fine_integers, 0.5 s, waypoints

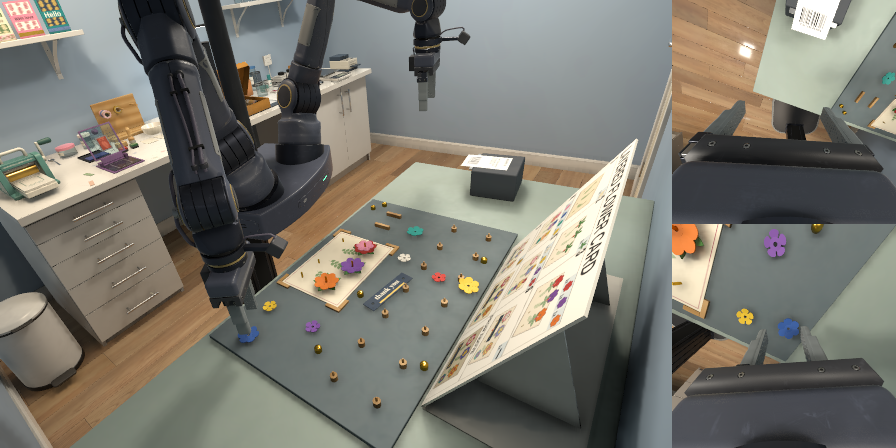R 278 -523 55, 0 0 -100, 35 -94 0, 47. L 469 161 228, 0 0 -100, 0 -100 0, 110. Base. Camera 653 -888 522, -37 76 -53, 92 36 -13
27795,-52296,5541,-30900,-5568,10,4741,46893,16116,22824,-31403,0,28,11000,0,0,0

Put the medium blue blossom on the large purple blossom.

27419,-53170,4902,-30916,-5679,30,4741,46890,16214,22783,-31404,-12,21,11000,-15,83,-8
